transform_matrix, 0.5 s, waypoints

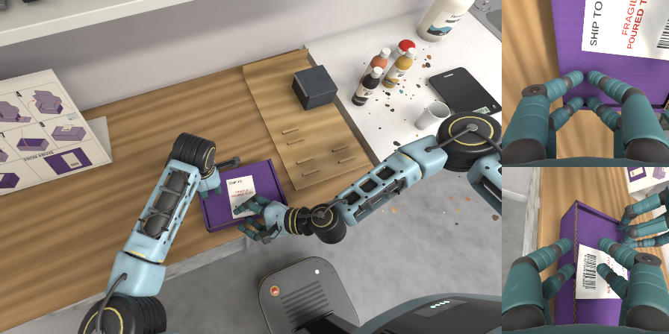R 406 171 994, 47 67 -57, 81 -7 58, 28, tips 18 -22 131, 19 22 131, -19 22 131, -19 -22 131. L 527 228 985, 3 0 -100, -100 7 -3, 4, tips 19 10 131, 19 -10 131, -19 -10 131, -19 9 131. Base. Camera 282 208 1638, 36 -15 -92, -37 -93 1
right matrix: -0.351 0.812 0.466 0.406 0.735 -0.069 0.674 0.171 0.579 0.580 -0.573 0.994; gripper: 0.028; thumb: 0.018 -0.022 0.131; index: 0.019 0.022 0.131; middle: -0.019 0.022 0.131; ring: -0.019 -0.022 0.131
left matrix: -0.075 -0.997 0.035 0.527 -0.997 0.075 -0.005 0.228 0.002 -0.035 -0.999 0.985; gripper: 0.004; thumb: 0.019 0.010 0.131; index: 0.019 -0.010 0.131; middle: -0.019 -0.010 0.131; ring: -0.019 0.009 0.131
base: 0.000 0.000 0.000

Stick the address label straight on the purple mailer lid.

right matrix: -0.349 0.814 0.465 0.411 0.736 -0.069 0.674 0.172 0.580 0.577 -0.575 0.994
left matrix: -0.075 -0.997 0.034 0.527 -0.997 0.075 -0.002 0.229 0.000 -0.034 -0.999 0.979; gripper: 0.005; thumb: 0.019 0.011 0.131; index: 0.019 -0.010 0.132; ring: -0.019 0.013 0.132
